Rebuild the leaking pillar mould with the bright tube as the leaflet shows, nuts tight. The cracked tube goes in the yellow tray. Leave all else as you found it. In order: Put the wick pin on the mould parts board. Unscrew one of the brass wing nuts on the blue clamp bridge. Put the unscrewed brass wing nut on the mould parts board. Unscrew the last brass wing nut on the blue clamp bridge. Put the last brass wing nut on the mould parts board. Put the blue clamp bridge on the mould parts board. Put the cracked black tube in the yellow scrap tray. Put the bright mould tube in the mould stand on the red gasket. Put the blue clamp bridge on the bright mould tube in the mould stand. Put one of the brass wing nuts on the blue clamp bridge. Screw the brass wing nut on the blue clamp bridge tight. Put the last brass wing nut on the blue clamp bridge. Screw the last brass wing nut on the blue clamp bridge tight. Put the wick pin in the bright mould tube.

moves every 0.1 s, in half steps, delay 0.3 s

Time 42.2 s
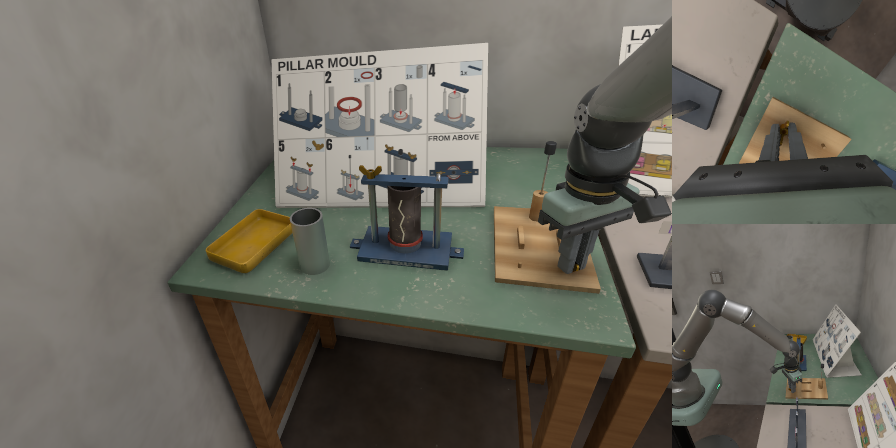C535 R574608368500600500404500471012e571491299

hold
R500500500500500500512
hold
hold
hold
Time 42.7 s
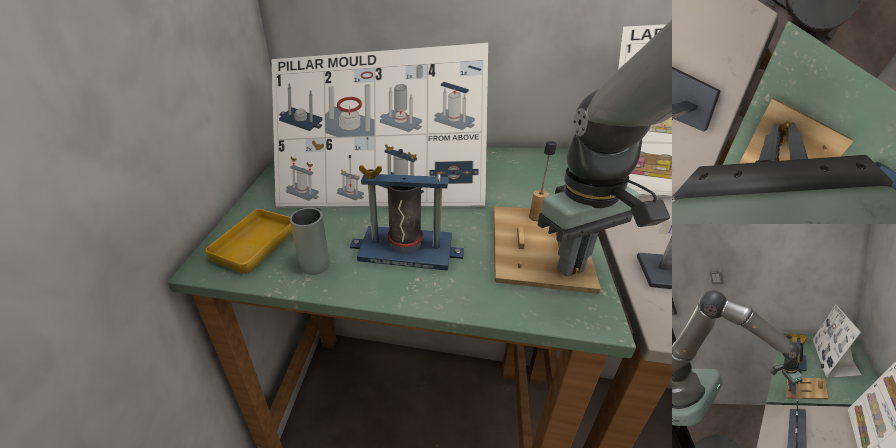C535 R574609368500600500404500471012e571491300

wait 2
R500488500
R499472499
R493448501500504500500
R487428506500512500500
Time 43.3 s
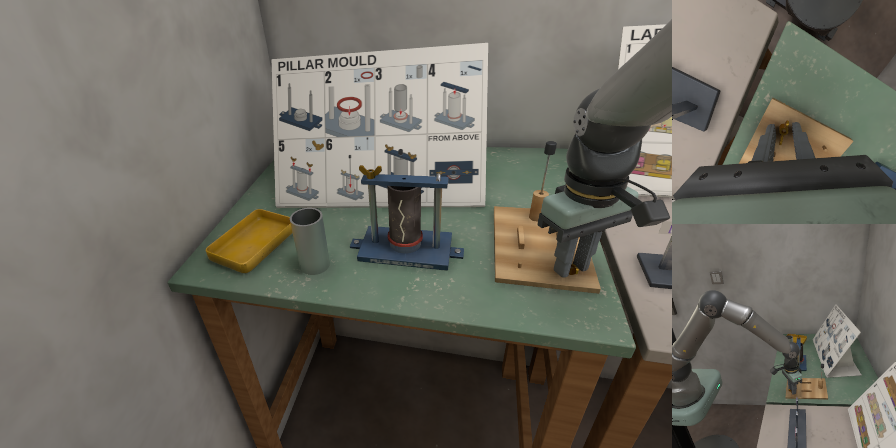C535 R574609368500600500404500471024e571491300

R468420513500530500500
R451422520500548500500
R436430525500558500500
R428438528500562500500
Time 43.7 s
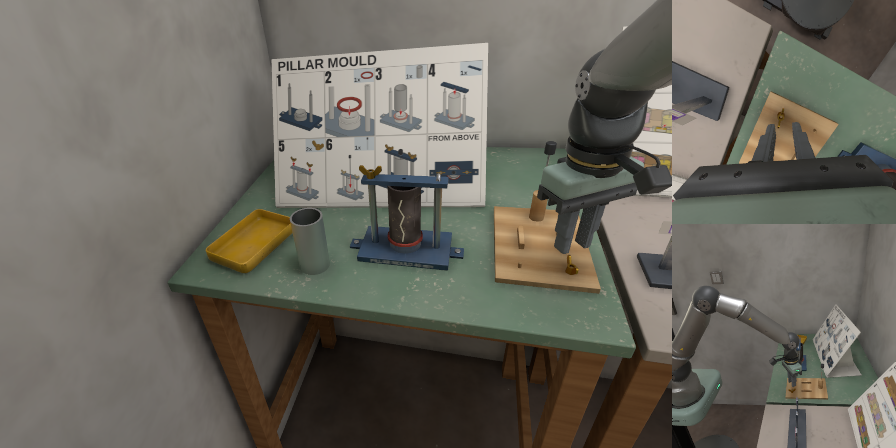C535 R572596369500600500402500478024e569487295

R423446532500564500500
R419452533500564500500
R415458534500564500500
R413462536500564500503
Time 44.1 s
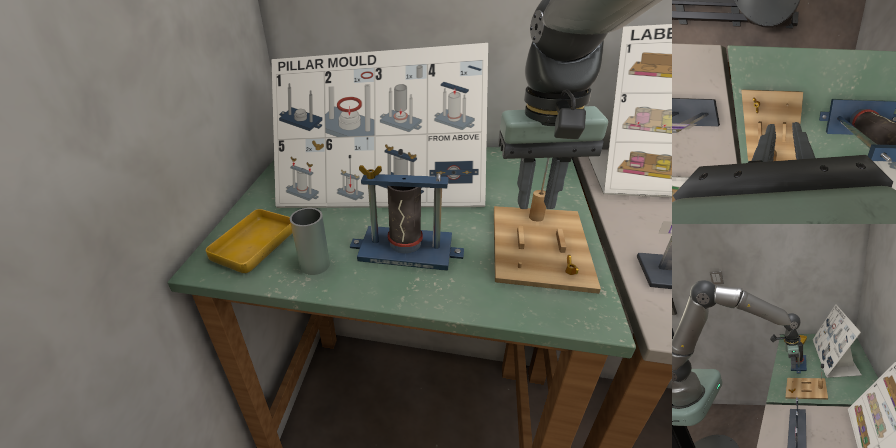C535 R558581375501600500403500523024e560484292

R413468536501564501500
R413472536501564501500
R411476535500562500500
R408482538500562500500
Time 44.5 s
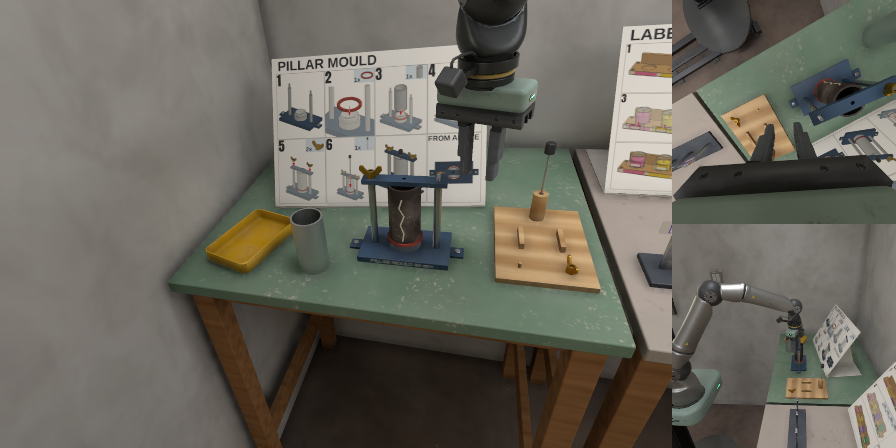C535 R539572383501600500425501566027e551486296

R409490537500560500500
R413498536501556501500
R426510529501540501500
R447522522500522500500
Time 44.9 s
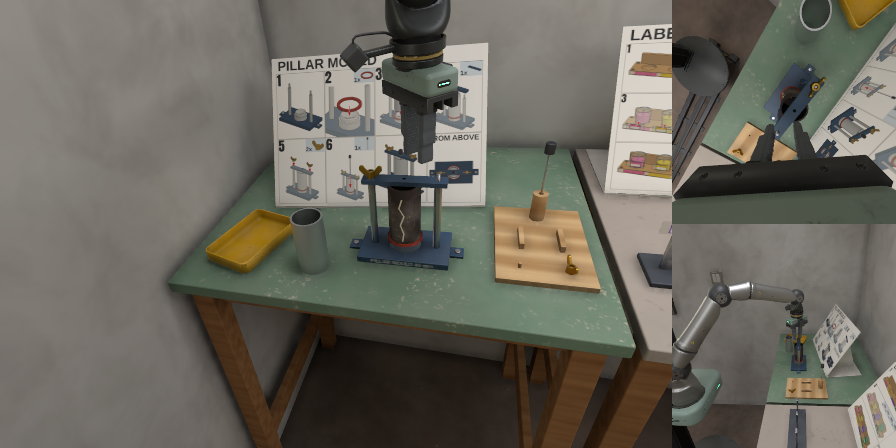C535 R519567391501600500464500593027e540492303

R471534513
R491542505501502501500
R500536500
R500524500500500500500
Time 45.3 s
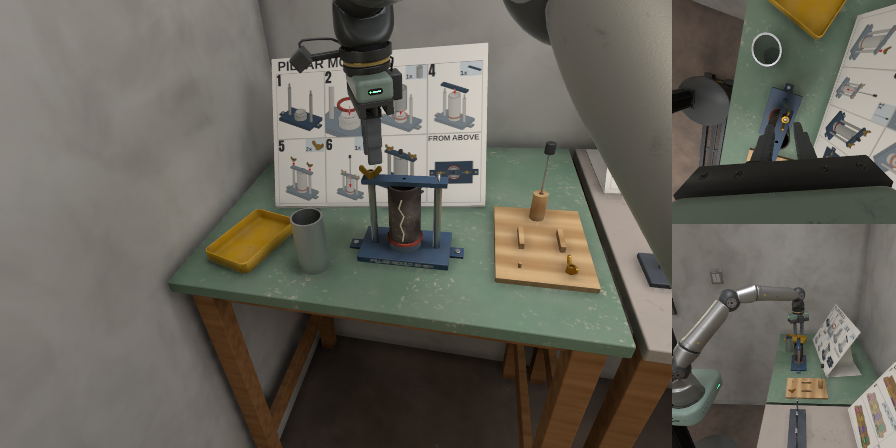C535 R504570396500600500489500599027e531501310

hold
R500502500
hold
hold
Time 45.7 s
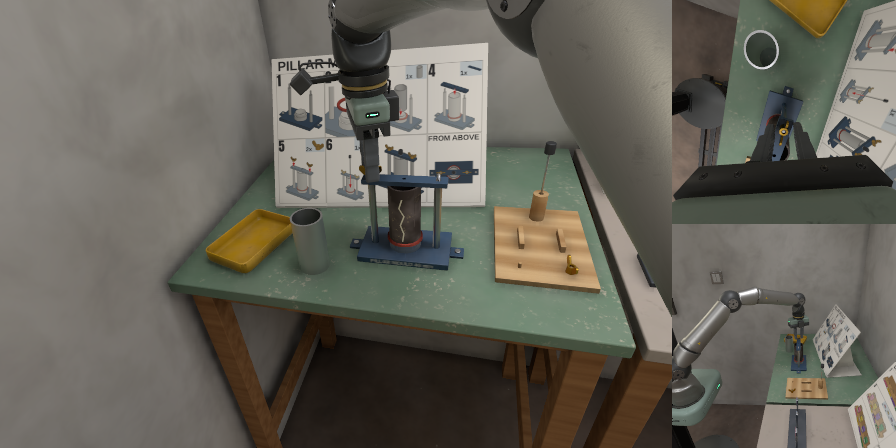C535 R504577397500600500489500599027e530503311

R500500500500500500473
hold
hold
hold
R500500500500492500500
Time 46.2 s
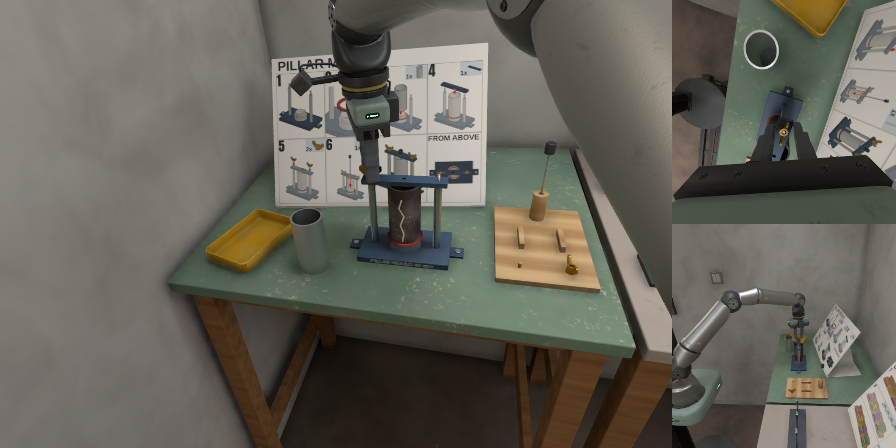C535 R504577396500600500489500599019e530503311

R500500500500452500500
R500500500500408500500
R501500501500388500500
R501500501501384501500
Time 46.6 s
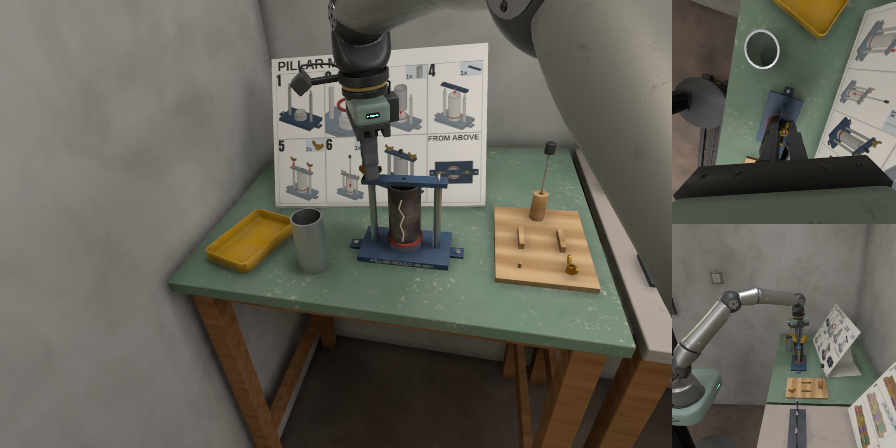C535 R504577396500600500487500599012e530503311

R500500500500384500500
R500500500500384500500e529506511
R499500501500384500500
R500500503500384500500
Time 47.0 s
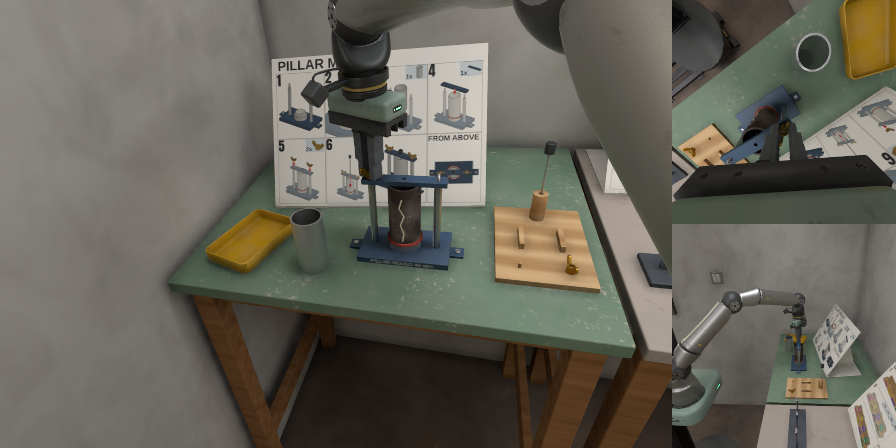C535 R504577396500600500421500561012e534503312

R499500501499384501500
R499500501499384501500
R499500501500384500500
R499500501500386500500
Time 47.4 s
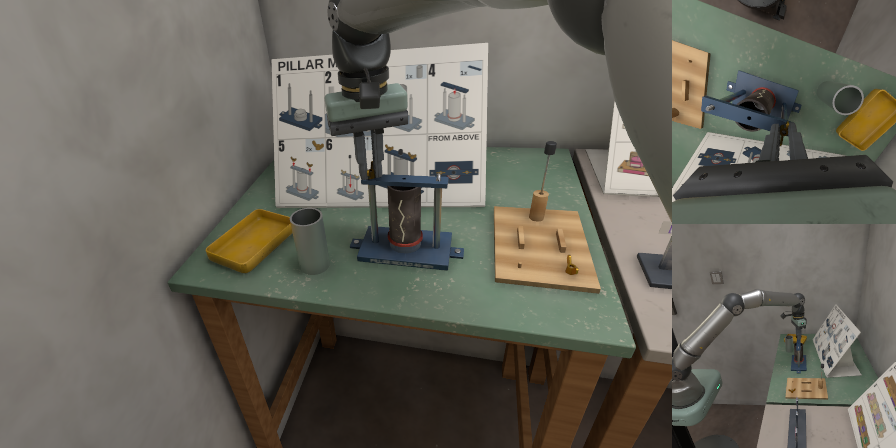C535 R504577396500600500403501477012e540504314

R499500501500386500500
R499500501500384500500
R499500501499384501500
R499500501499384501500
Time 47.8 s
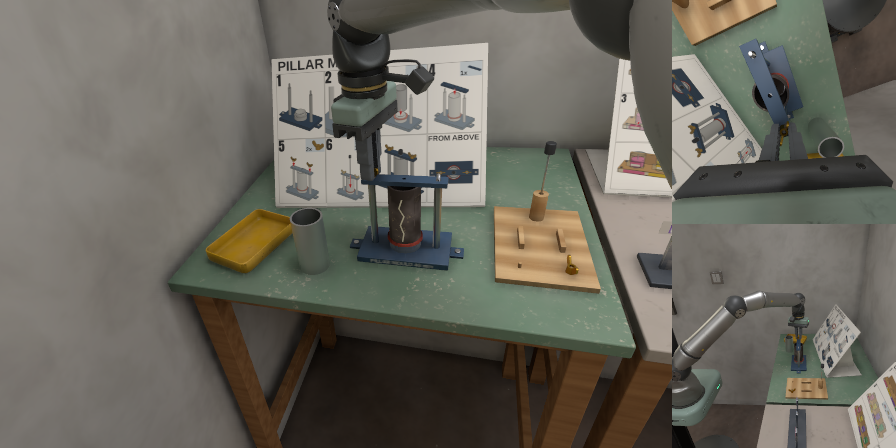C535 R504577396501600500456500410012e544505316

R499500501501384501500
R499500501501384501500
R499500501500384500500
R500500500500384500500
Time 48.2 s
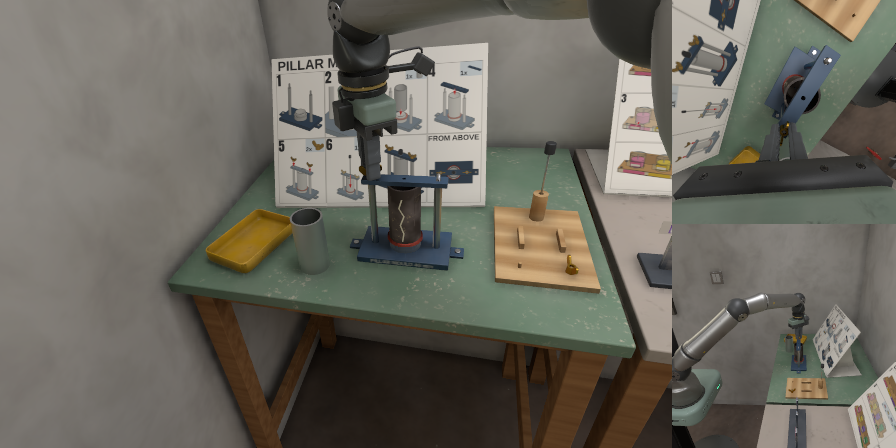C535 R504577396501600500542500409012e548508318

R500500500499384501500e523518514
R500500500499392501500
R500500500500434500500
R500500500500478500500
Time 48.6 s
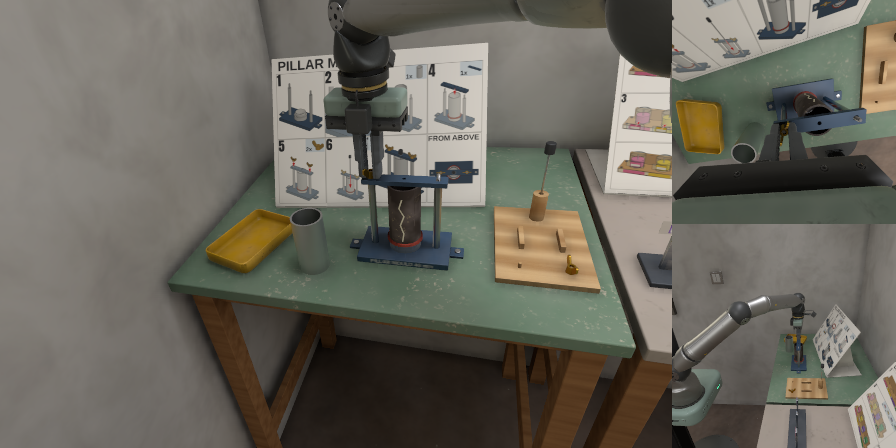C535 R504577397500600500597500475012e552510320

hold
hold
R500500500500500500531
hold
